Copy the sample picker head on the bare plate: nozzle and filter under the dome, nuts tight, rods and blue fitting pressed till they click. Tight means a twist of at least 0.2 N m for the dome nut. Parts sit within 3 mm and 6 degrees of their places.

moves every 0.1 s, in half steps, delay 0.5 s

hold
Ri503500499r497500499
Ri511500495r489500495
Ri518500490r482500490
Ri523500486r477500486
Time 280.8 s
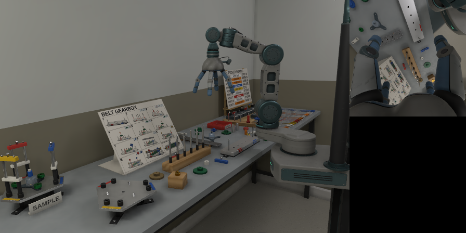C513 R542544584500600500469500405161t500407658i593500658m500593658r407500658e609504577

Ri515500490r485500490
Ri513500490r487500490
Ri509500492r491500492
hold
Rt500501500m500499500
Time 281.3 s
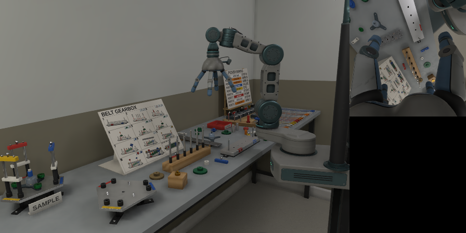C513 R542544584500600500469500405161t500407658i609500649m500593658r391500649e609504577

R500506500t500512500i501500499m500488500r499500499
R500516500
R500516500t500511499m500489499
Rt500511499m500490499
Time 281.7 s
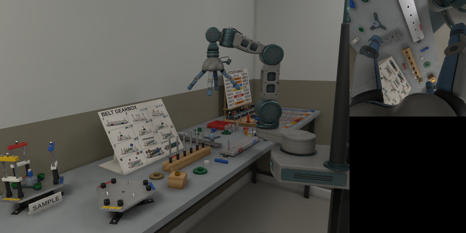C513 R542544584500600500469500405161t500407658i623500639m500593658r377500639e609504577

Rt500512500m500489500
Rt500512500m500488500
Rt500513500m500488500
Rt500512500m500488500
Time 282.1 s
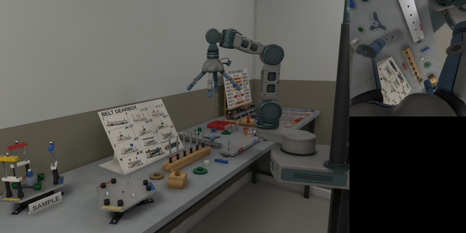C513 R542546584500600500469500405144t500419658i624500638m500581658r376500638e610504577

R500490500t500512500m500488500e500490500
R500476500t500512500m500488500e500476500
R500460500t500512500m500488500e500462500
R500448500t500512500m500488500e498456500
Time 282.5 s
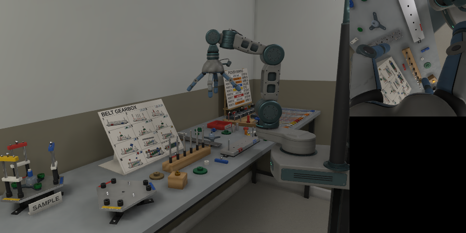C513 R542546584500600500469500405115t500434657i624500638m500568658r376500638e610504577

R500448500t500512500m500488500e498456500
R500454500t500512500m500488500e500458500
R500458500t500512500m500488500e500458500
R500458500t500512500m500487500e500458500
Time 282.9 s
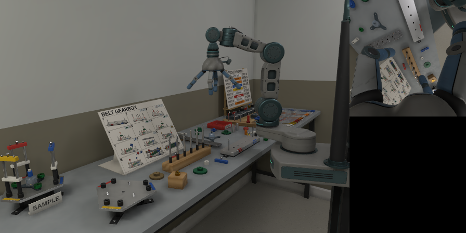C513 R542541584500600500469500405086t500450657i624500638m500554658r376500638e610500577

R500464500t500512500m500487500e502458500
R500476500t500512500m500487500e506464499
Rt500508500m500487500
Rt500505500m500489500
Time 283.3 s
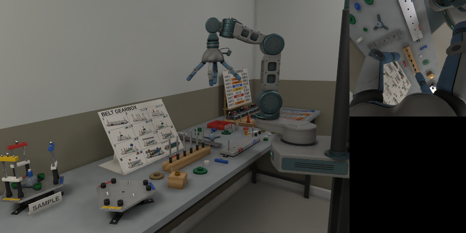C513 R542531584500600500469500405057t500465658i624500638m500540658r376500638e610490577

R500500500t500503500m500494500
Rt500503499m500497498
Rt500508497i498500502m500490495r502500502
R500500500t500501500i501500500m500498500r499500500
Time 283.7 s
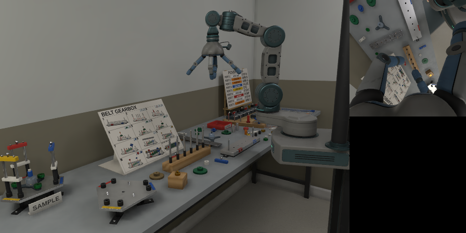C513 R542526584500600500469500405027t500479658i624500638m500525658r376500638e610483577

R500500502500502500500
R499502508500508500500
R498502514500514500500m500502501
R495502521500518500500
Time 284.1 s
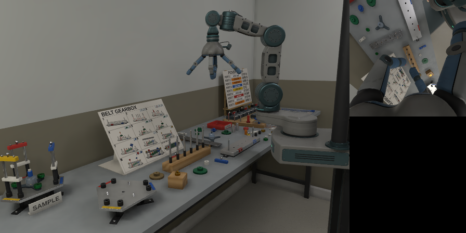C513 R542526584500600500469500405014t500484657i624500638m500517656r376500638e610483577

R496504527500524500500e489500492
R497506533500530498500e488500488
R497506535500536498500e486500488
R500506540500540498500e486500490
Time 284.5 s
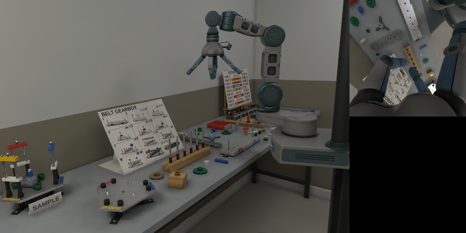C513 R542526585500600500464500407015t500483657i625500638m500517657r375500638e610483577

R503506546502544500500e484500490
R506508550502548500500e484500488
R510508553500554498500e482500489
R515510556500558498500e480500489
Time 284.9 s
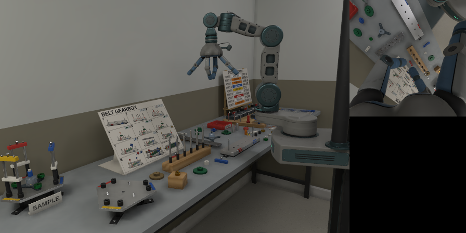C513 R541527592501600499445500417016t500483657i625500638m500518658r375500638e607483575

R521510557502560498500e480500487
R527510555502562498500e482500487
R533510554502564498500e482500487
R540512552502566498500e482500487
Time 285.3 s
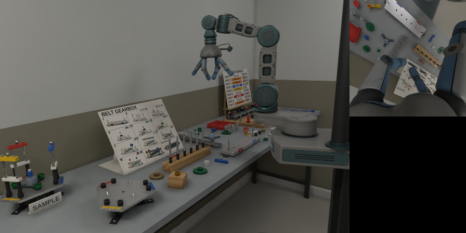C513 R542529602501600498419500441016t500483657i625500638m500518658r375500638e604483573

R546512550499568496500e482500487
R552512547499570496500e484500488
R557512542502570498500e486500488
R560512537502570498500e488500486
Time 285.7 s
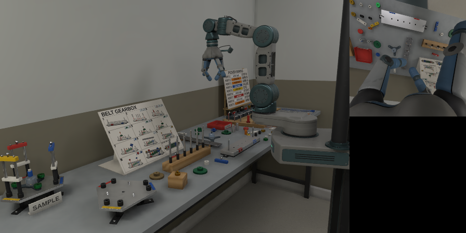C513 R548531614502600497401501483016t500483657i625500638m500518658r375500638e600483570

R561510531502570498500e488500488
R561512529501572496500e488500490
R562512525502572498500e491502491
R562510521504572497500e493502491
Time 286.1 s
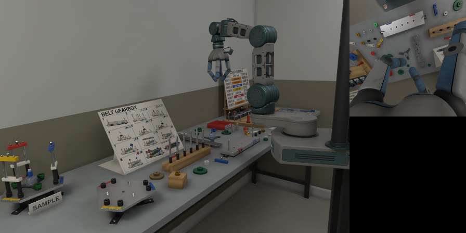C513 R559534624502600496406503534016t500483657i625500638m500518658r375500638e596483568

R559510517504570497500e495502493
R559512513504566497500e497500494
R558510511504562499500e499500494
R556508508502558500500e501500494
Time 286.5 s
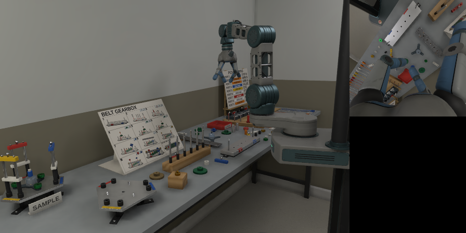C513 R572536630501600496436504577016t500483657i625500638m500518658r375500638e594484566

R549508505502552500500e501502496
R547510503502546498500e503502493
R542510500502540498500e503500491
R536508497502532500500e503500491
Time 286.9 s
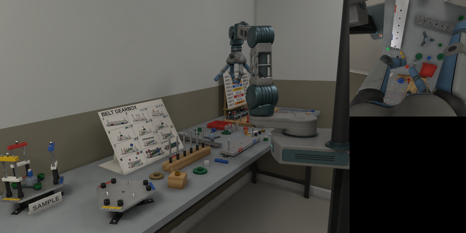C513 R585538634500600498481502598016t500483657i625500638m500518658r375500638e593484564

R526506498502526500500
R520504499502520500500
R514504500500512500500
R508502499500506500500
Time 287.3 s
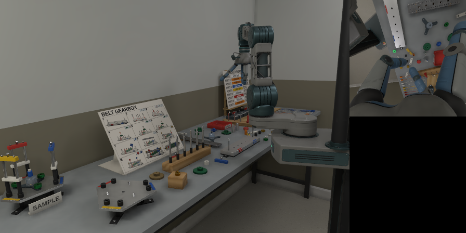C513 R595540634500600499516501599016t500483657i625500638m500518658r375500638e593484563

hold
hold
hold
hold
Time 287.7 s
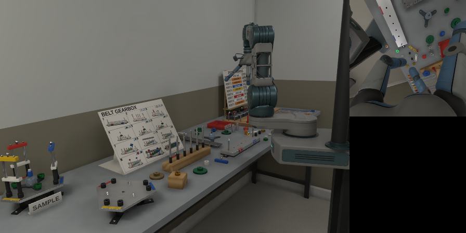C513 R599541634500600500531500595016t500483657i625500638m500518658r375500638e593484563

B500500502
B501500508
B502500518
B503500527
R498500498 B504500535
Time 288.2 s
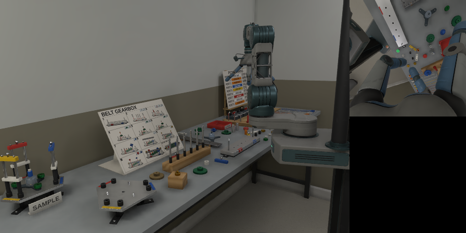C513 R600541634500600500532500595016t500483657i625500638m500518658r375500638e593484563

R498500498500498500500 B504500542
B505500550
B506500556
B507500562
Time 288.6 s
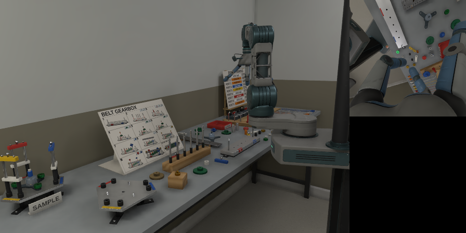C513 R594541632500600500527500596016t500483657i625500638m500518658r375500638e592484560

B507500567
R500500500 B508501571
B508501575
B508501578
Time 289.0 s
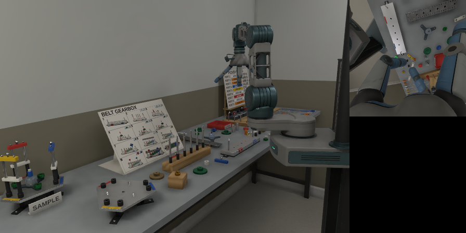C513 R579541623500600500512500599016t500483657i625500638m500518658r375500638e587484552

R500500498 B509501580
B509501581
B509501581
B509501580
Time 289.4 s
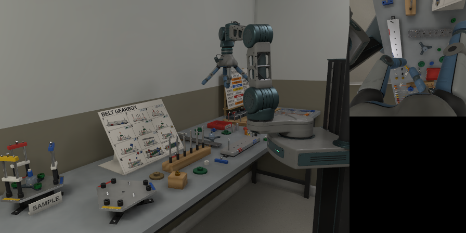C513 R559541607500600500490500599016t500483657i625500638m500518658r375500638e582484540

B508501578
B508501575
B508501572
B507501567
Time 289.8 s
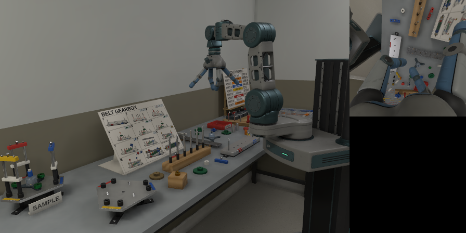C513 R541541584500600500466500594016t500483657i625500638m500518658r375500638e580484524

B506501562
B506501556
R500500502 B506501550
B505500542
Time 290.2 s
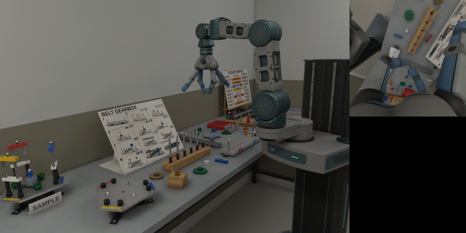C513 R530541559500600500445500583016t500483657i625500638m500518658r375500638e582484510

B503500534
R500498502 B502500527
B502500519
B501500511
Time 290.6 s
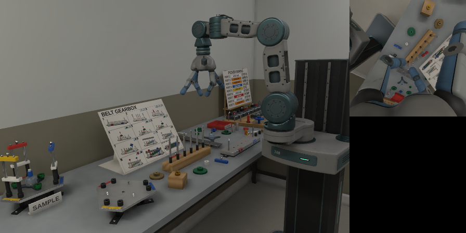C513 R526541538500600500431500572016t500483657i625500638m500518658r375500638e586484499

R498500502 B504500503
B514500500
B529500499
B542500498
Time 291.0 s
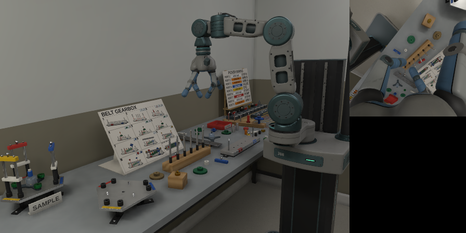C513 R525541528500600500425500566016t500483657i625500638m500518658r375500638e588484494

B550500497
B554500498
B552500499
B544500499
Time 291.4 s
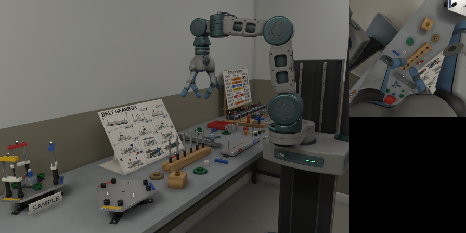C513 R521541523500600500424500565016t500483657i625500638m500518658r375500638e584484489

B531500499
B515500500
hold
hold
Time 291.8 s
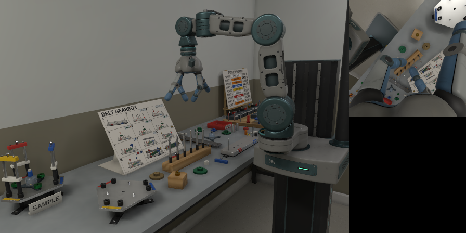C513 R506541505500600500424500565016t500483657i625500638m500518658r375500638e569484472

hold
hold
hold
hold
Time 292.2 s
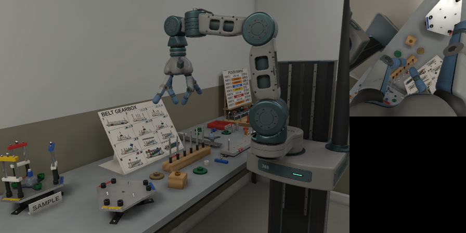C513 R500541500500600500425500566016t500483657i625500638m500518658r375500638e563484466

hold
R498514498
R497530496500498500500
R495556495500494500500
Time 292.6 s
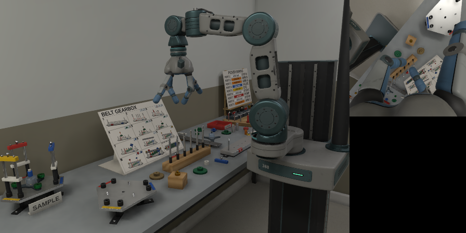C513 R500541500500600500425500566016t500483657i625500638m500518658r375500638e563484466

R493576493500492500500
R491590491500492500500
R491594491500492502500
R491594491500492502500
